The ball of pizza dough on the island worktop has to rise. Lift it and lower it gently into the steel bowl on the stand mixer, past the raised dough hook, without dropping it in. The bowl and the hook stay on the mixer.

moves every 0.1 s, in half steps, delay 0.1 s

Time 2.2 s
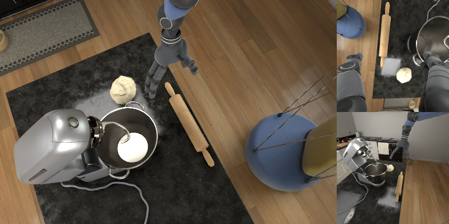C570 R489724360499596472414485451152t500408677i515590678m485590678e564615463

R406560559488528495500e482576511
R408560557490528494500e483578507
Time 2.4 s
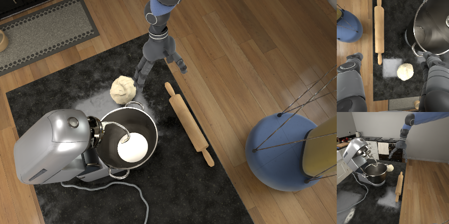C570 R479730367499595468409485460152t500408677i515590678m485590678e563622465

R408564557488528492500e481582497
R409566556488530492500e479586484
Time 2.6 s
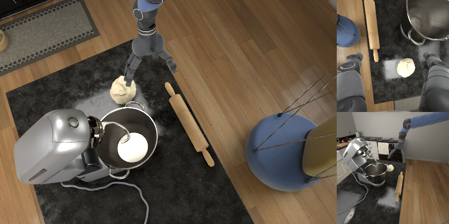C570 R468737373498593465405487470152t500408677i515590678m485590678e561630466

R410568554487532491500e480584477
R413572551485532490500
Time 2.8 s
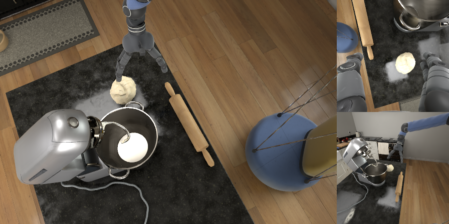C570 R459745380498592460402490482152t500408677i515590678m485590678e559638464

R421570548488530490500
R432562539489528491500
